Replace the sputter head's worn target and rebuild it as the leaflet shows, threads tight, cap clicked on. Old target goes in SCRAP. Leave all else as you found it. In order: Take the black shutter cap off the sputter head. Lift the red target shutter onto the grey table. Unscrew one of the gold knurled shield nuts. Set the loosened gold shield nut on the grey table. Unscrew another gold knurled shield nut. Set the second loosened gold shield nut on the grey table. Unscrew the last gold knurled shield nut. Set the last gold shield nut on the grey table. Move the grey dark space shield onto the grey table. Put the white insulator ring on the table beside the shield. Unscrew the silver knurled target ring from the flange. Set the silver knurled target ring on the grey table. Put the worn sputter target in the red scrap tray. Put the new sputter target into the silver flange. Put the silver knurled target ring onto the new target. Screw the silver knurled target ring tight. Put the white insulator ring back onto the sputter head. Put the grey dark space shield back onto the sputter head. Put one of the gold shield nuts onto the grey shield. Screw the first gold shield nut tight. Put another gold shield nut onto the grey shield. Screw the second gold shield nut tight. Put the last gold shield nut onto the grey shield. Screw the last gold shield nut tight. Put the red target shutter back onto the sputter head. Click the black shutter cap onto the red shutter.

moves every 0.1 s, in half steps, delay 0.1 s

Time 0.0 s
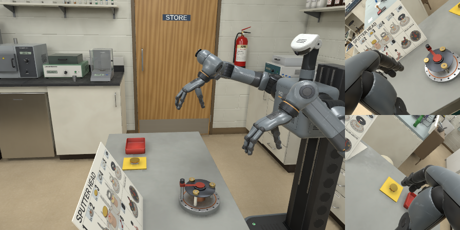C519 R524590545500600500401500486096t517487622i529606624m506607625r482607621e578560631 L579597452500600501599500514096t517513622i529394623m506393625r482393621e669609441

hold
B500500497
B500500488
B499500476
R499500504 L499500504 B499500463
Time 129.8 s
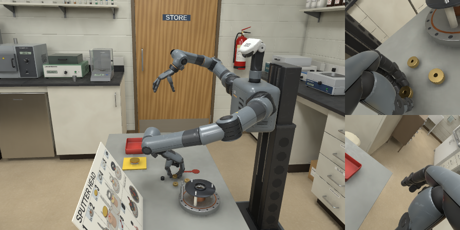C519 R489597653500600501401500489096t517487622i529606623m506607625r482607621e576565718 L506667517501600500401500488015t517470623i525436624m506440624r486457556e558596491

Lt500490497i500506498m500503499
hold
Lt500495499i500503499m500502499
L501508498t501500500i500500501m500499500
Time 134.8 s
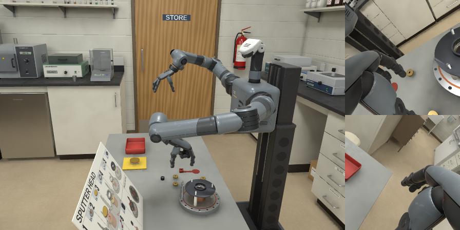C519 R489598653500600501401500489096t517487622i529606623m506607625r482607621e576565718 L515642502499600500406499467046t517497624i527412624m506457575r487460567e573581479

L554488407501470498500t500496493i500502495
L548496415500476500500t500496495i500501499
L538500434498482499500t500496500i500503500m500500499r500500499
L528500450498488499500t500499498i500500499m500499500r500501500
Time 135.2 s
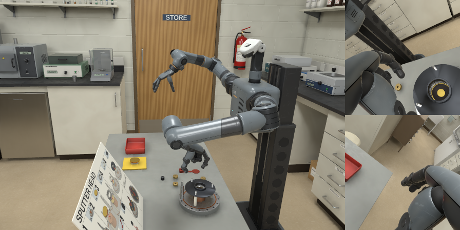C519 R489598653500600501401500489096t517487622i529606623m506607625r482607621e576565718 L526638482499600501415500447040t517492617i527416617m506457575r487460567e588577474

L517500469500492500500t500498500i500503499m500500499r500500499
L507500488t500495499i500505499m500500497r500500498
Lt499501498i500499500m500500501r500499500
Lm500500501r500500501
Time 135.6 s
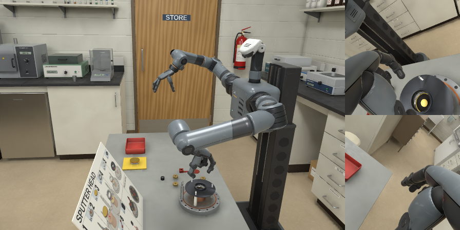C519 R489598653500600501401500489096t517487622i529606623m506607625r482607621e576565718 L530638474499600500419500441035t518489617i527419617m506456574r487460566e592576473

hold
L500512500499502498500
L498530501
L498546501
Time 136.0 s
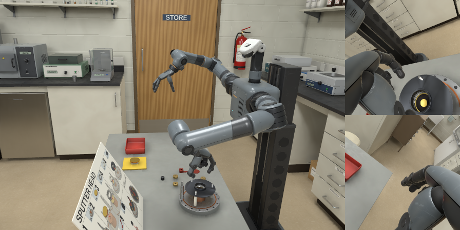C519 R489598653500600501401500489096t517487622i529606623m506607625r482607621e576565718 L530639474500600500419500442038t517491615i527417617m506456575r487460567e592576473

L498552499501502498500
L501546498
L500536500
L500522500
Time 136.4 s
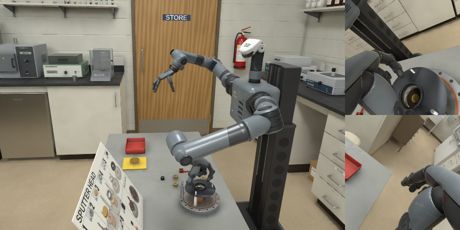C519 R489598653500600501401500489096t517487622i529606623m506607625r482607621e576565718 L530649474502600500418502443038t517491615i527417617m506456575r487460567e589580473

hold
hold
L500502500
Lt500499499i500500499
Lt501494493i500504493
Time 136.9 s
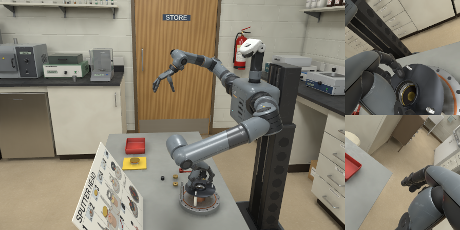C519 R489598653500600501401500489096t517487622i529606623m506607625r482607621e576565718 L530652474502600500418501443038t517491615i527417616m506456575r487460567e589581473

L500502500i500505493
Lt500495495i500505495
L500500500t500495498i500505498
Li500505499
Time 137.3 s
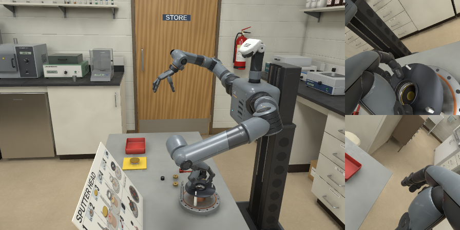C519 R489598653500600501401500489096t517487622i529606623m506607625r482607621e576565718 L530652474502600500418501443029t517485608i527422609m506456575r487460567e589581473

Lt500495500i500505500
Lt500499500i500501500
Lt500496499i500504499m500500499r500500499
L500502500m500500497r500500497
Lt500495499
L500504500i499505499m500500497r500500497
Lt501494499m500500497
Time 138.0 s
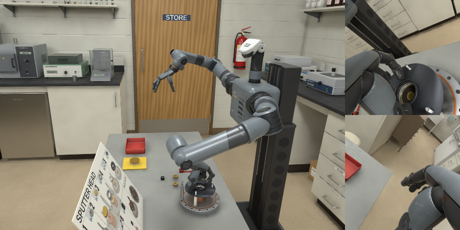C519 R489598653500600501401500489096t517487622i529606623m506607625r482607621e576565718 L530652474502600500418501443026t517483608i527425609m506456572r487460564e589581473

Lt501493499i500506499m500500497r500499498
hold
Lt501492498i500507498m500500498r500499498
hold
L500502500t501491498i500509498m500499498r500499498
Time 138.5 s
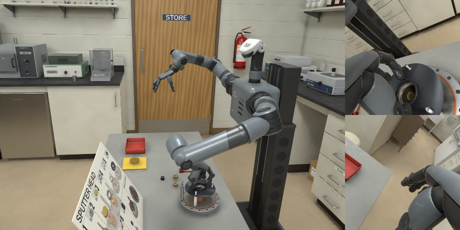C519 R489598653500600501401500489096t517487622i529606623m506607625r482607621e576565718 L530652474502600500418501443026t517483608i527425609m506456567r487458560e589581473

hold
Lt501489498i499510497m500499498r500500498
L500500500
Lt501488497i499511496m500500498r500500498
hold
L499498502
hold
L500496500
Lm500500499r500499499
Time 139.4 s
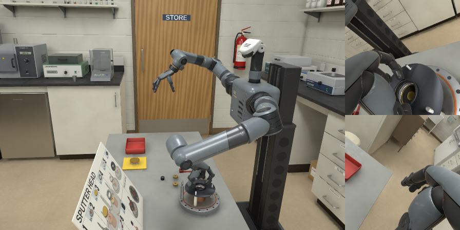C519 R489598653500600501401500489096t517487622i529606623m506607625r482607621e576565718 L530652474502600500418501443026t517483608i527425609m506455565r487458557e589581473

L500494500
L502494501
L502492501
L500490500
L500486500
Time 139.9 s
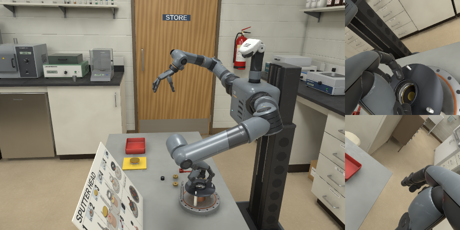C519 R489598653500600501401500489096t517487622i529606623m506607625r482607621e576565718 L530651474501600500418501443026t517483608i527425609m506455564r486457557e589581473

L502484501
L501484502
L501482502
L502480501
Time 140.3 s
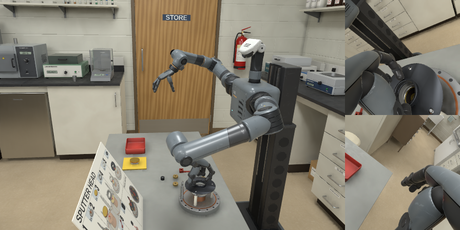C519 R489598653500600501401500489096t517487622i529606623m506607625r482607621e576565718 L530649474501600500418501443026t517483608i527425609m506455564r486457557e590580473

L502478501
L502484501
hold
L499496502
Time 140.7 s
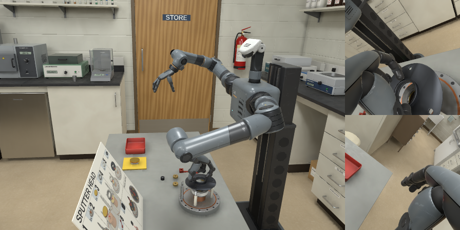C519 R489598653500600501401500489096t517487622i529606623m506607625r482607621e576565718 L530645474501600500418501442026t516483608i527425609m506455564r486457557e590579473

hold
L500496500
hold
L499494502
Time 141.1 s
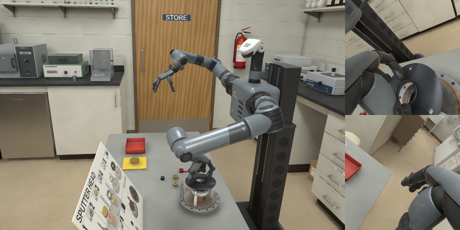C519 R489598653500600501401500489096t517487622i529606623m506607625r482607621e576565718 L530645474502600500418501443026t516483608i527425609m506455564r486457557e590579473

L500476508
L498460522e504482501
L497466551e504482501
L493480579t503488497e498492501
